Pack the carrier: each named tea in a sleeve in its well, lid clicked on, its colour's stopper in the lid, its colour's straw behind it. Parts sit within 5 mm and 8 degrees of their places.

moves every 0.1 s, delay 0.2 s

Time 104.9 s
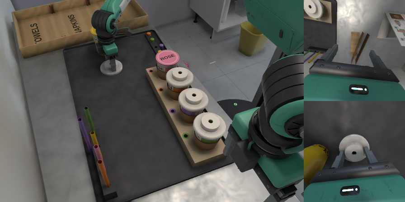C550 R455687462499600500542500409060e502609539 L538609297500600500532500405099e627579284

R500499500500500500497
hold
hold
hold
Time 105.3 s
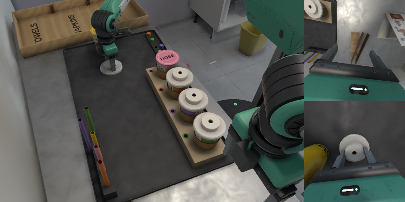C550 R455687461499600500542500409055e501609539 L539609297500600500532500405099e627579284

hold
R502492501
R503482500
R509469498
R518460495
R526457492
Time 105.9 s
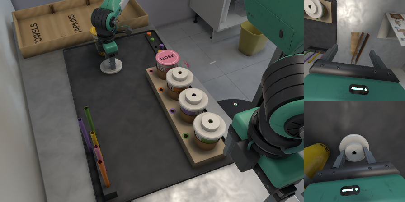C550 R455683461499600500542500409054e502606540 L538609297500600500532500405099e627579284

R532459489
R537463488
R540466487
R542469486e497487497
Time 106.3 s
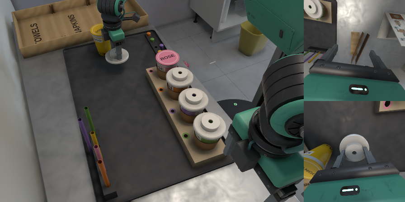C550 R467665457499600500542500409054e502599543 L539608297500600500532500405099e627579284

R543472485e496487495
R545475484
R547478484
R549482484
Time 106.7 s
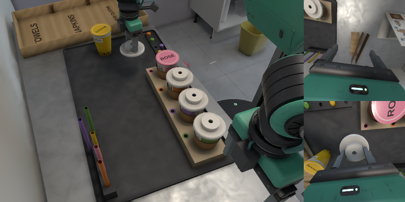C550 R485653450499600500542500409054e500594542 L539609297500600500532500405099e627579284

R548488484
R544495485
R537503488499499499500
R524510493
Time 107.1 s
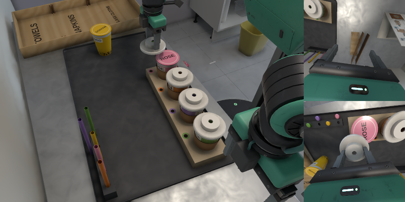C550 R505646443499600500542500409054e497593534 L539609297500600500532500405099e627579284

R513514497
R505511500500500500500
R502507501
hold
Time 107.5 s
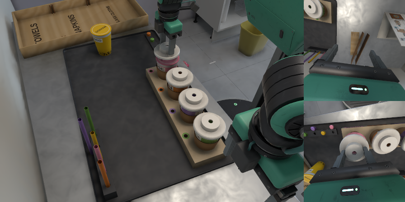C550 R514651439500600499543500410054e497596531 L539609296500600500532500405099e627579284

hold
hold
R501503501500500500496
R501507501500500500509
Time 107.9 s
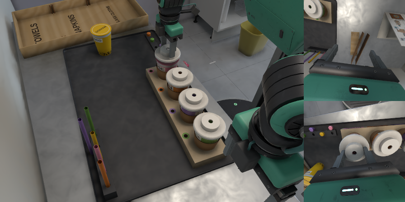C550 R514652439499600500543500410055e497597531 L539609297500600500532500405099e627579284

R501510501
R500510501500500500509
R500510501500500500509
R501510501500500500509
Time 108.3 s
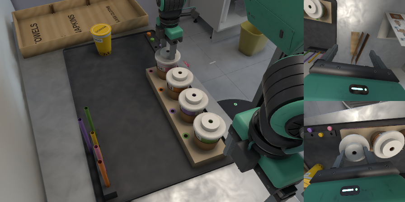C550 R514655439500600500543500410055e497598530 L539609296500600500532500405099e627579284

R501508501500500500509
R501508502
R500509502
hold
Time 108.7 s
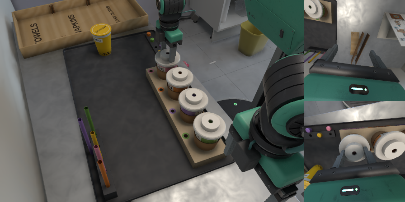C550 R514657439499600500543500410056e497600530 L539608297500600500532500405099e627579284

hold
R501512502
R501515502
hold
hold
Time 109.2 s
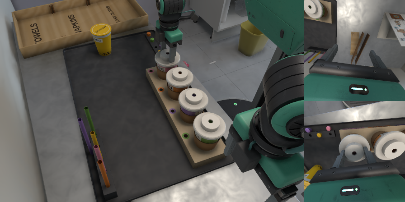C550 R514658439499600500543500410056e497600530 L539609297500600500532500405099e627579284

hold
R500509502
R501503502e500499499
R501500502e499495501
R501498501e499496500
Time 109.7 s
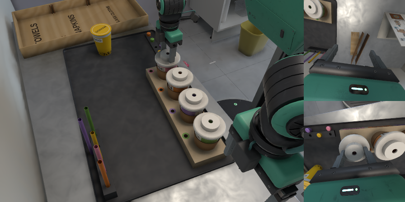C550 R514658439500600500543500410056e497600530 L539609296500600500532500405099e627579284

R501497501
hold
hold
R501499501
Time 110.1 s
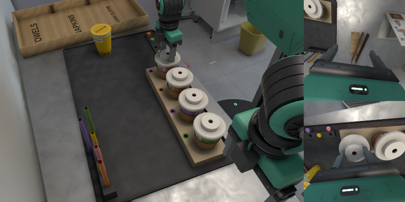C550 R514658439500600500543500410056e497599530 L538609296500600500532500405099e627579284

hold
hold
hold
R501499501500500500513
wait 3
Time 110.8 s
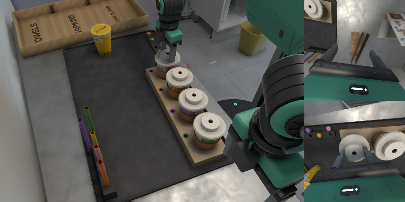C550 R514657439500600500543500410067e497599530 L539608297500600500532500405099e627579284

hold
R500494502
R499487504500501500497
R497480513499503500500
R495478525499504500497
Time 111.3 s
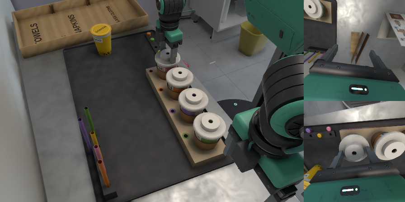C550 R514656440500600500543500409068e497597531 L539609296500600500532500405099e627579284

R491484539500505500500
R489494548500505500497
R488504551500504500500
R488510551501503500497
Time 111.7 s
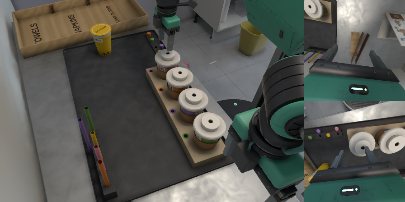C550 R511648452500600499537500407060e503594547 L539609296500600500532500405099e627579284

R488513550501503500500
R489516549500503500497
R489518549500503501500
R489520548500503500497
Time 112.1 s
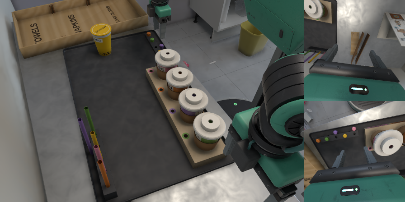C550 R506653473500600499532500405054e517595568 L539608297500600500532500405099e627579284

R489521547500503500500
R489523546501503500497
R489525545501503501500
R490527543500504501497
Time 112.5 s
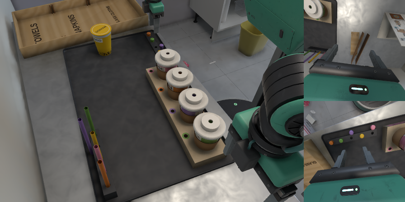C550 R502662494500600499528499404048e533594582 L539608297500600500532500405099e627579284

R492526538500504500500
R493524532500504500497
R495521522500503501500
R498517513500503501497
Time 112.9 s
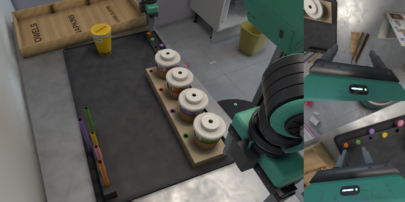C550 R498674511500600500523500403042e543593589 L539608297500600500532500405099e627579284

R499511506
R500506502500501500497
R501503500
hold
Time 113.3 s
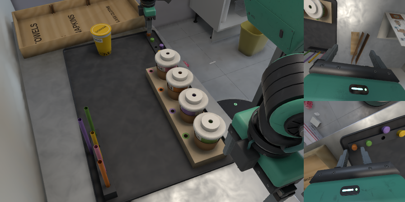C550 R496680516499600499519500402036e545593589 L538608297500600500532500405099e627579284

hold
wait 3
R501499499
hold
hold
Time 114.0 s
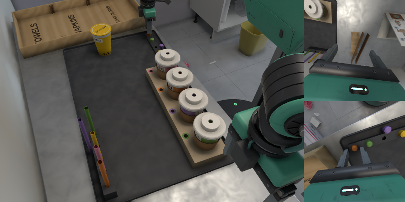C550 R496681516499600500519500402036e544594589 L538608297500600500532500405099e627579284

hold
R500504501
R501509501
R501511500
R501511500
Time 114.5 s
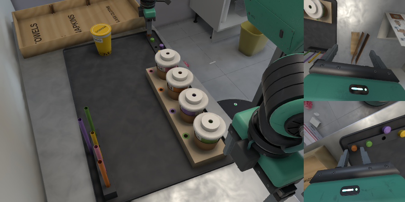C550 R496682516499600500519500402036e544594589 L539608297500600500532500405099e627579284

R501508500
R501504500
R501501500
R501500501
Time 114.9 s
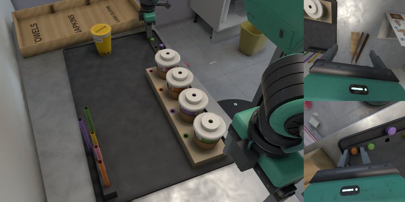C550 R496686516499600500519500402036e543595588 L538608297500600500532500405099e627579284

hold
R501499500500500500478
R501499500
hold
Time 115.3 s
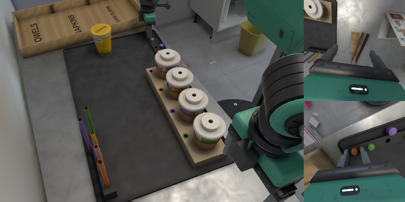C550 R497687516499600500519500402030e543595588 L538608297500600500532500405099e627579284

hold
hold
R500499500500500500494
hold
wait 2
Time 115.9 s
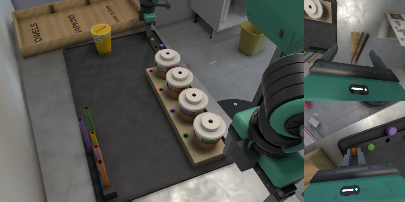C550 R496687516499600500519500402018e543595588 L538608297500600500532500405099e627579284

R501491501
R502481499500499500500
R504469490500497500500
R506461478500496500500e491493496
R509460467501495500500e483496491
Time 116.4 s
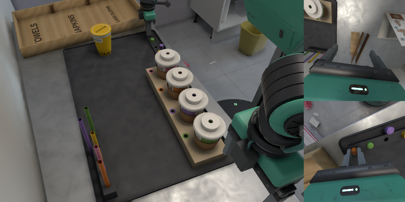C550 R497681515499600500520500402018e544594589 L538608297500600500532500405099e627579284

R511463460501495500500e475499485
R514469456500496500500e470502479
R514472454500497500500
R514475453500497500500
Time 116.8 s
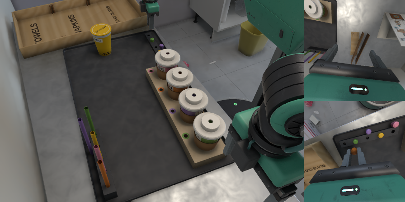C550 R500665500499600500527501404018e534593583 L538608297500600500532500405099e627579284

R515477452499496500500
R514479451499496500500
R515480450500497499500
R515482449500497500500e462498451
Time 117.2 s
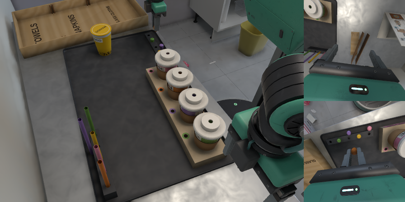C550 R506655480499600500532500405018e518594569 L538608297500600500532500405099e627579284

R515483449500497500500e465496448
R515485449499497500500e469497445
R516486449499497500500e473498443
R516487449499496500500e476496441 Le497501500
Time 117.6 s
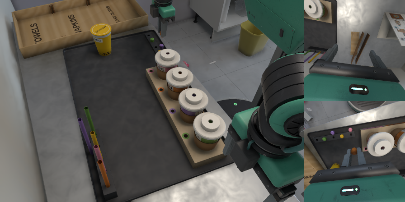C550 R511647458499600501536501407018e503593547 L538608297500600500532500405099e627578284

R516489448500496500500
R515493448500496500500
R515494448499496500500
R514501454499496500500
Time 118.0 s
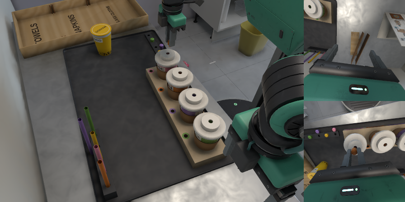C550 R518643435499600501541501409018e494591520 L539609296500600500532500405099e627579284

R512505461499495500500
R509510473499495500500
R506512485499496500500
R503511495
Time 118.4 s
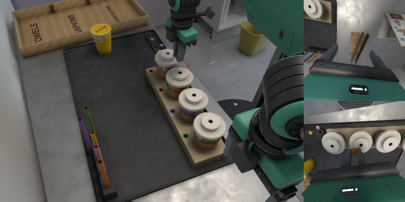C550 R522643415499600500547501412018e492593501 L539609296500600500532500405099e627579284

R501507500
R500503501
hold
hold
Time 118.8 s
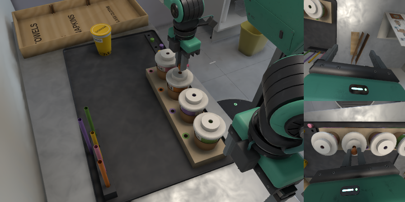C550 R523648413500600500549500413018e492595500 L539609297500600500532500405099e627579284

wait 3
R501499502
R501499503
hold
hold
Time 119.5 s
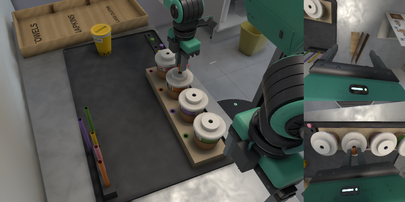C550 R523648413499600500549500413018e492595500 L539609296500600500532500405099e627579284

hold
R499503500
R499507500
R500510500
R501510501
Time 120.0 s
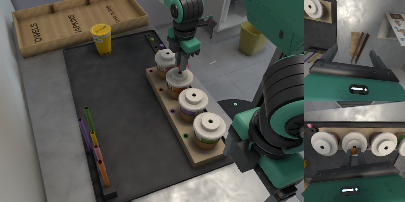C550 R523649413499600500549500413018e492596500 L539609296500600500532500405099e627579284

R501508501
R500506501
R500503501
hold
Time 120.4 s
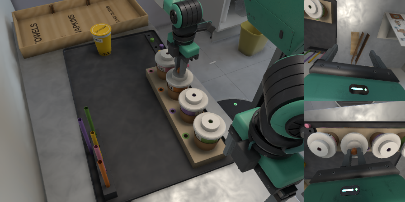C550 R523653413499600500549500413018e492598500 L539609297500600500532500405099e627579284

hold
R501500501500500500518
hold
hold
